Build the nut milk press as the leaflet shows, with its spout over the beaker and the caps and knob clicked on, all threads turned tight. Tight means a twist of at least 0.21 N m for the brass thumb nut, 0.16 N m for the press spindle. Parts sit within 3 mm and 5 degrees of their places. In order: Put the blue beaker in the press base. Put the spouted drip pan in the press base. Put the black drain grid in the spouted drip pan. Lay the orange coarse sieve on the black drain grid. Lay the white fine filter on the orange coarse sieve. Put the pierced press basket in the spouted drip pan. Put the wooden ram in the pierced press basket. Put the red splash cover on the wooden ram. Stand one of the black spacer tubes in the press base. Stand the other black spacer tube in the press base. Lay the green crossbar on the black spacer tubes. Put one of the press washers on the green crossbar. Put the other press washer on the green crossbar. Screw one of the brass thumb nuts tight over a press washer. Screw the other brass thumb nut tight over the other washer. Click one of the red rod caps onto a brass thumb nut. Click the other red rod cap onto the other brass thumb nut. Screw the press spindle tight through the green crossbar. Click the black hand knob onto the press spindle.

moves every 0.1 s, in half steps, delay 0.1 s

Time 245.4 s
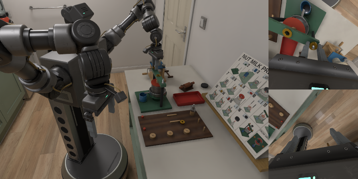C534 R470607362500600500463500407110e407536362 L530639520500600500470500596026e517553578

hold
hold
hold
L500500500500500500510
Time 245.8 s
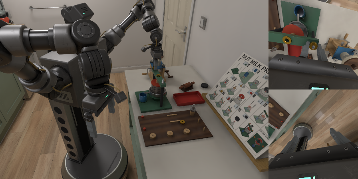C534 R470607362500600500463500407110e407536362 L530639520499600500489500599026e517552579

hold
hold
hold
L500500500499482498500
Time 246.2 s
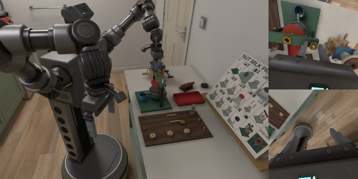C534 R471607362500600500463500407110e407536362 L530639520499600500489500599036e517552578

L500500500500442500500
L500500500500404500500
L500500500500386500500e501502502
L500500500500380500500
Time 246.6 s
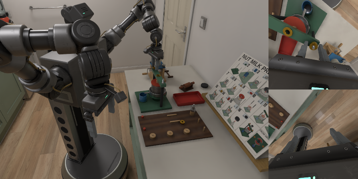C534 R471607362500600500463500407110e407536362 L531639520500600500440500580036e517553579

L500500500500380500500
L500500500500378500500e500500500
L500500500500380500500
L500498500500380500500
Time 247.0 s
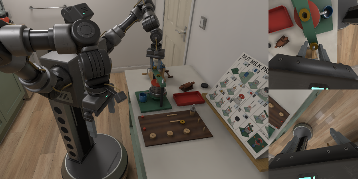C534 R471607362500600500463500407110e407536362 L531640520500600500401500512036e517553579

L498500501500378500500e501502502
L500500500500378500500
L500500500500380500500
L500498500501380502500e502500499
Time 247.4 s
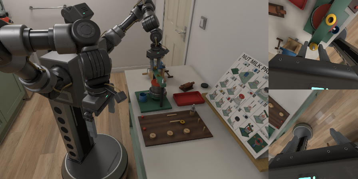C534 R471607362500600500463500407110e407536362 L531639520500600500423500436036e518554579

L500500500501382502500
L500500500500380500500
L500500500500380500500e500502500
L498500501500380500500
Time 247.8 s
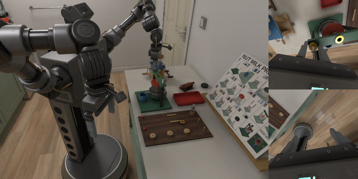C534 R471607362500600500463500407110e407536362 L531639520500600499492499400036e518554579

L500500500500380500500
L500500500500378500500e502502499
L500500500501380502500
L500500500501380502500
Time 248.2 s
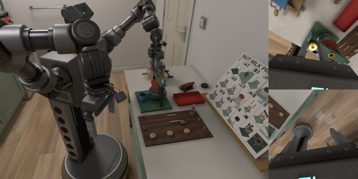C534 R471607362500600500463500407110e407536362 L531639520500600499559499419036e518555580

L498500501501380502500e499502498
L500500500500380500500
L500500500500378500500
L500498500500380500500e502500499
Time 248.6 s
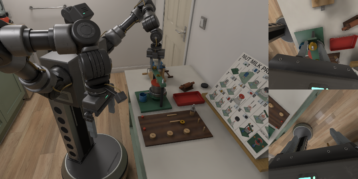C534 R471607362500600500463500407110e407536362 L531639520500600499599500486036e518555579

L500500500501380502500
L500500500501396502500
L500500500500438500500
L500500500500476500500
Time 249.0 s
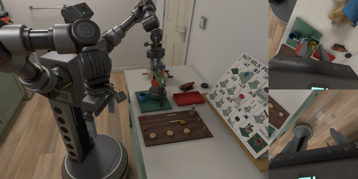C534 R471607362500600500463500407110e407536362 L531639520499600500583501556036e519556579

hold
hold
L500500500500502500464
hold
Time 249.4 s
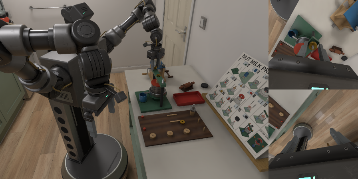C534 R471607362500600500463500407110e407536362 L531639520499600500580501560036e519556580

hold
hold
hold
hold
L501500502502502499500
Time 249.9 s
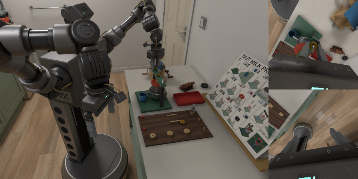C534 R470607362500600500463500407110e407536362 L530639520499600499580501560026e519556580

L501500502500536500500e495494498
L501500502499580498500
L501500502499610498500
L501500502499620498500e497496499
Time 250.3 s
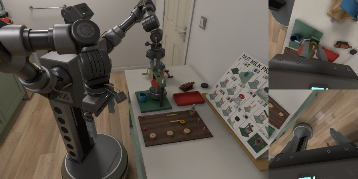C534 R470607361500600500463500407110e407536362 L530640520499600499598501521026e519556580

L501500502500620500500
L504500503499620498500
L504500503499622498500e497496499
L504500503499620498500
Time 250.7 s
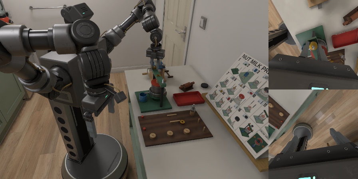C534 R470607361500600500463500407110e407536362 L530640520499600499588501453026e519555579

L504500503499622498500
L505500502499622498500
L505500502499620498500e496494500
L504500500499620498500
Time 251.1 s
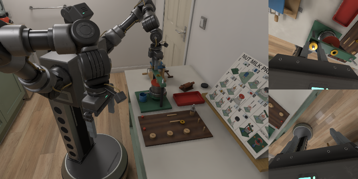C534 R470607362500600500463500407110e407536362 L530640520499600500517500401026e518555579

L504500500499620498500
L504500500497620499500e496498502
L506500499497620499500
L504500498497620499500
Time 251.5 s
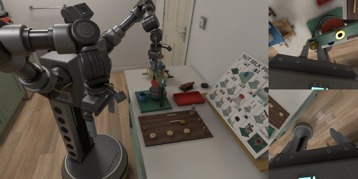C534 R470607362500600500463500407110e407536362 L530640520499600500449500414026e518554579

L504500498497620499500e498496501
L504500498497620499500
L504500498497620499500
L503500496497620499500e497500504
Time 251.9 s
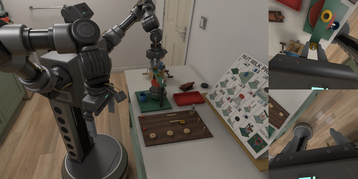C534 R470607362500600500463500407110e407536362 L530640520499600500401500486026e518554579

L503500496497622499500
L503500496498622501500
L501500497498620501500e497496499
L501500497500622500500
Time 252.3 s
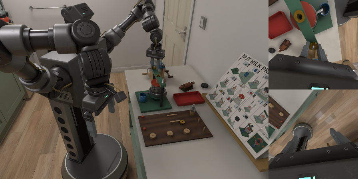C534 R470607362500600500463500407110e407536362 L530640520500600500416500554026e518554579

L501500497500622500500
L501500497499618498500
L501498497498584501500e498498501
L499498498498542501500
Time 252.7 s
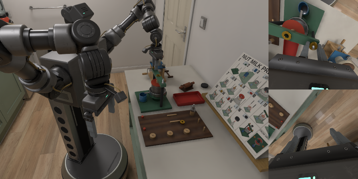C534 R471607362500600500463500407110e407536362 L530640520500600500479500598026e517553578

hold
hold
L500498500499500498510
hold
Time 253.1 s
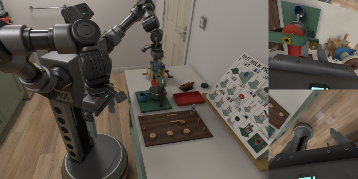C534 R471607362500600500463500407110e407536362 L530640520499600500488500599026e517553578

hold
L500500500
L500502500500496500500
L500502500500464500500
